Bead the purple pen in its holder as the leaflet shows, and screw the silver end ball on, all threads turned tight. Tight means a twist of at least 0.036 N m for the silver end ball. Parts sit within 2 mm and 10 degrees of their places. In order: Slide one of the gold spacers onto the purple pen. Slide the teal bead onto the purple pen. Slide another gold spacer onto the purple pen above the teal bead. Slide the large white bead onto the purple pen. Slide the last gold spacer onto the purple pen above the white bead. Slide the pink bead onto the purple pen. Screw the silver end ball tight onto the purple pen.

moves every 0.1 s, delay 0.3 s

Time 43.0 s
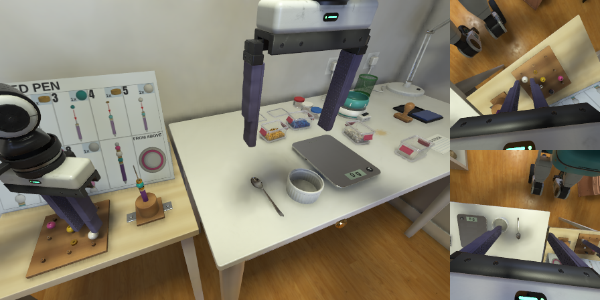C538 R524545317500600500405500468128e593491291 L427596307500600501400500509028e386510246

hold
L501507500
L501513501
L500515500
L499513500
L500510500
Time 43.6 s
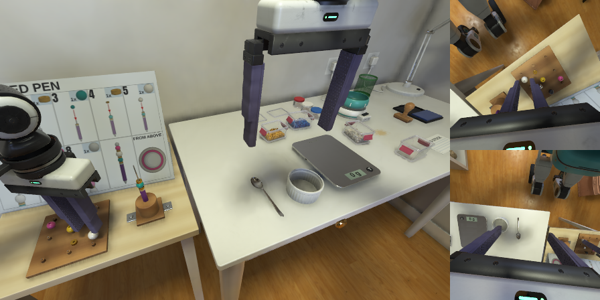C538 R524545317500600500405500468128e593491291 L427597307500600501400500509028e386511247

L500507501
hold
L500501500
hold
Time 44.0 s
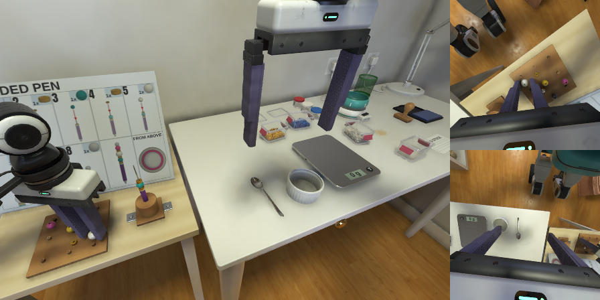C538 R524545317500600500405500468128e593491291 L427603307500600500400500509028e386514248

hold
L500500500499500500496
hold
L500500500500500500496
hold
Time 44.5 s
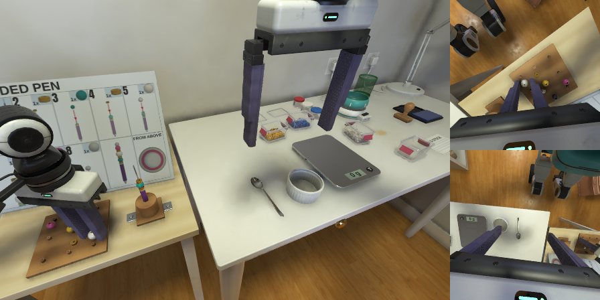C538 R524545317500600500405500468128e593491291 L427604307500600501400500509028e386514248

L500500500500500500496
hold
hold
hold
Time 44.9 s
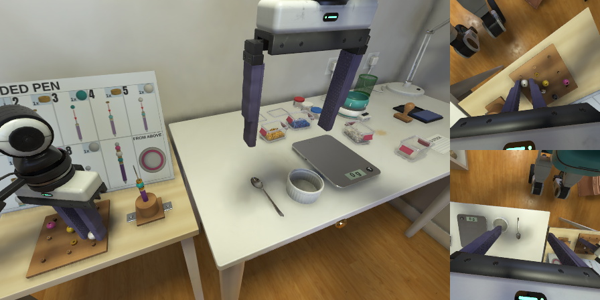C538 R524545317500600500405500468128e593491291 L427604307500600500400500509024e386514248

L500500500500500500496
hold
hold
hold
L500493500500500500496
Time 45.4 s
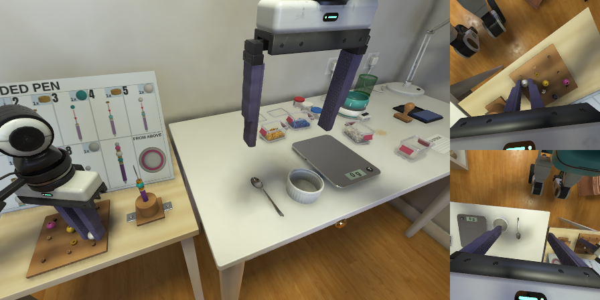C538 R524545317500600500405500468128e593491291 L427604307500600500400500509018e386514248

L500480500500500500505e501489495
L503466502e504483495
L508457505e508481499
L514453510e514481504
L520454514e519482509
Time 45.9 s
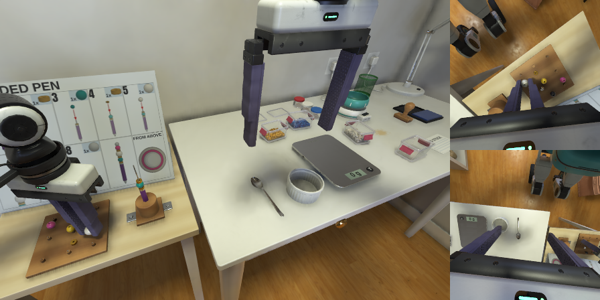C538 R524544317500600500405500468128e593491291 L427598307500600500400500509018e386512247

L524456517e524483513
L527459520e528485516
L529462521e532487517
L530464522
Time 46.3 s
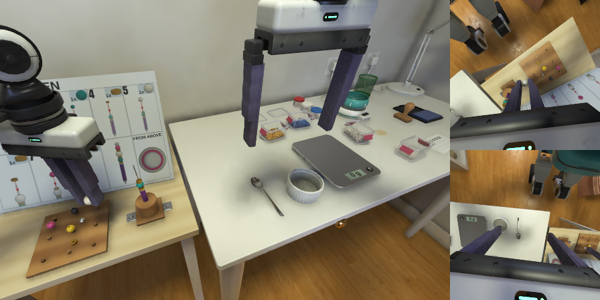C538 R524545317500600500405500468128e593491291 L434578312500600500400500509018e392504249

L528473519
L522489515
L513500510
L504504505
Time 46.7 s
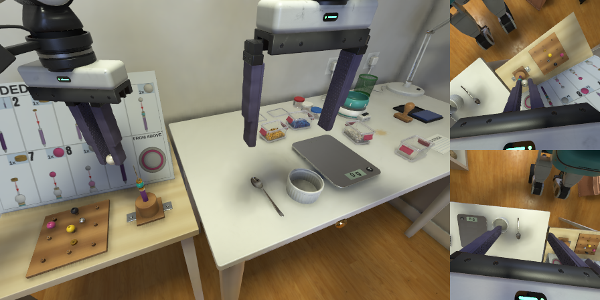C538 R524545317500600500405500468128e593491291 L447561322500600499400500509018e406498257

hold
hold
hold
hold
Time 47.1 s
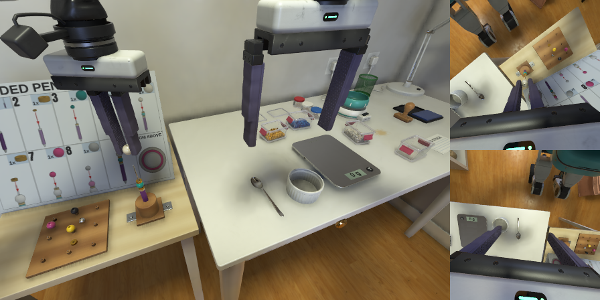C538 R524545317500600500405500468128e593491291 L452560325500600500400500509018e413498261

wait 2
L500502500
L500504500
L500505500
L500506500
L500506500
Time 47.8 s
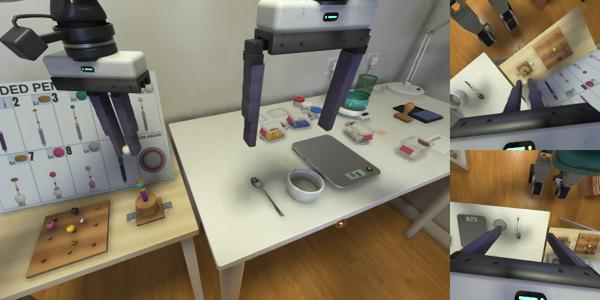C538 R524545317500600500405500468128e593491291 L451560325500600500400500509018e413498261

L500506500
L500505500
L500505500
L500506500
